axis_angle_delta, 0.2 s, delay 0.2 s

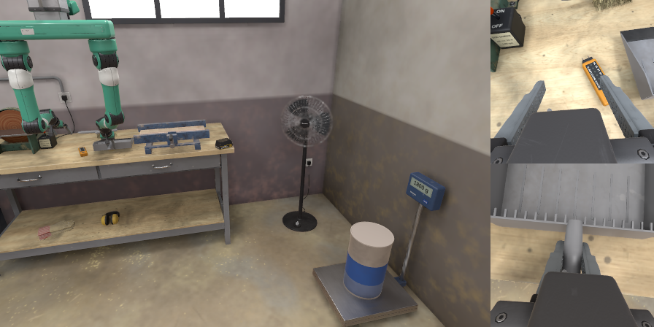R 348 -61 962, 53 3 -85, 4 -100 -1, 22. L 376 221 1076, 72 1 -69, 0 -100 -2, 80. Base. Camera -1718 -545 1682, 89 -19 -41, -22 -98 -1

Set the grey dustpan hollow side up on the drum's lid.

right position: -7.0 -2.6 7.5; rotation: 0.17 -0.48 0.86 14.2; gripper: 0.0
left position: 0.0 0.0 0.0
